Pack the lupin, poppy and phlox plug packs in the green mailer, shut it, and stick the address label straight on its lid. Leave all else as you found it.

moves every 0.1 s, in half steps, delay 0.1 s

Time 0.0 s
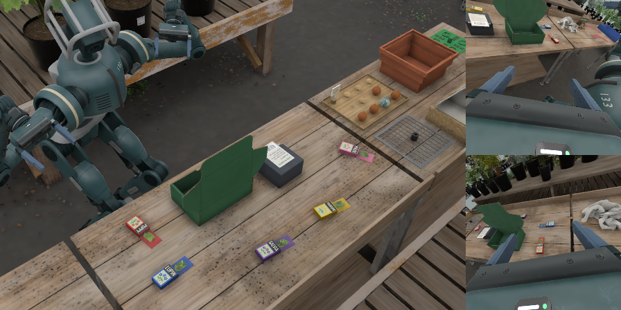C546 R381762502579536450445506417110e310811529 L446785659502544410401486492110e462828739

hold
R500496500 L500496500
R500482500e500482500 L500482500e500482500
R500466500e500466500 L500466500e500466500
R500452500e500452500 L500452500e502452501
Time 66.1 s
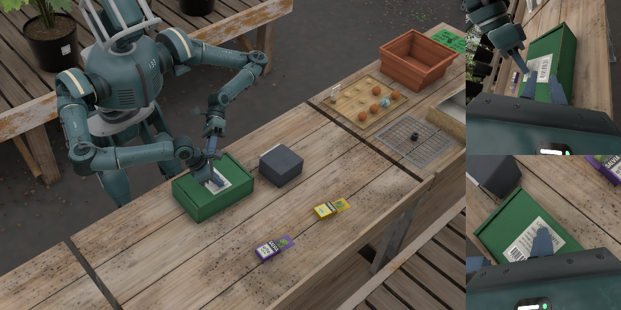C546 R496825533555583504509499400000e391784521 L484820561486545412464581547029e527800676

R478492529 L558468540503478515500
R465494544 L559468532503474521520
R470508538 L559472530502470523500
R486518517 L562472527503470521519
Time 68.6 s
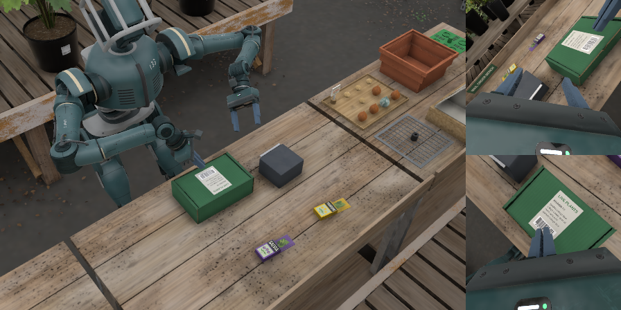C546 R478816546554584504508499400007e378777517 L517804580513549414421558521080e523788700

R413446457502498501540
R415446458500500500540
R419450459500500500540
R436460467500500500537
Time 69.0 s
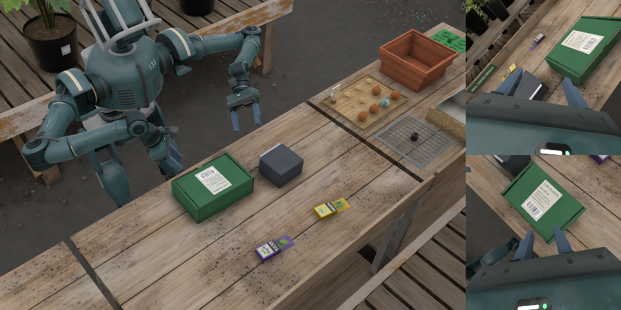C546 R460804537554584505509500400043e358775517 L517804580513549414421558522080e523788700

R459472478
R479488490
hold
hold
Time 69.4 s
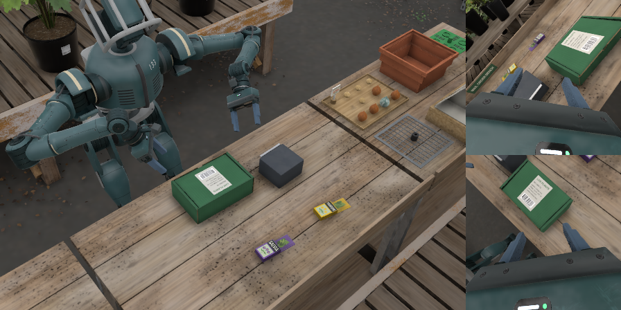C546 R450798532555584505509500400079e348774518 L517804580513549414421558521080e523788700

hold
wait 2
R501500498
hold
hold
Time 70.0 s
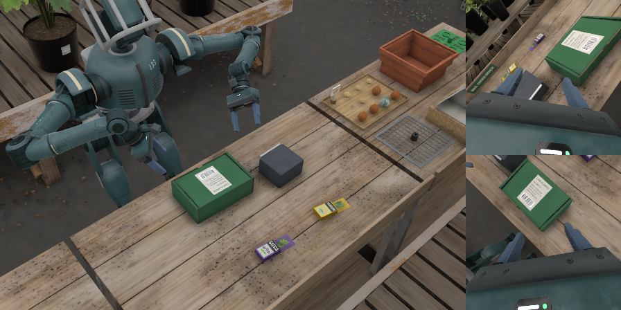C546 R450798532554584505509500400080e349774518 L517804580513549414421558522080e523788700

hold
hold
hold
hold
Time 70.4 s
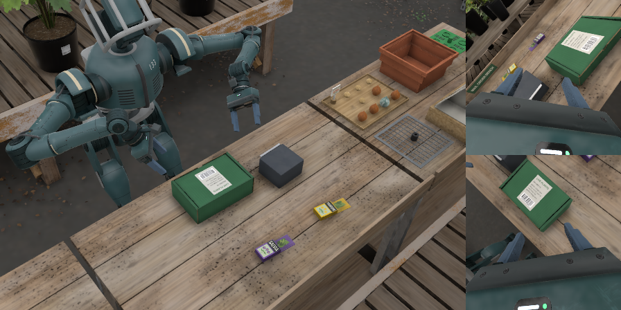C546 R450798532554584505509500400080e349774518 L517804580513549414421558522080e523788700

hold
hold
hold
hold
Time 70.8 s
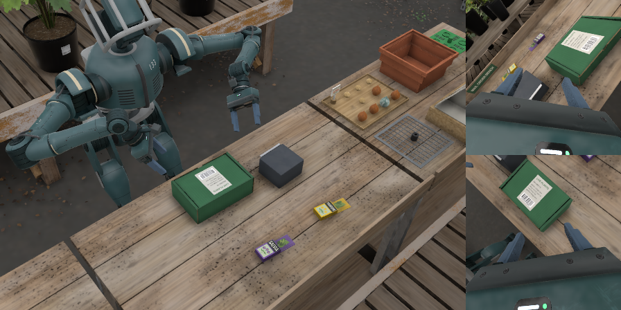C546 R450798532554584505509500400080e349774518 L517804580513549414421558522080e523788700

done
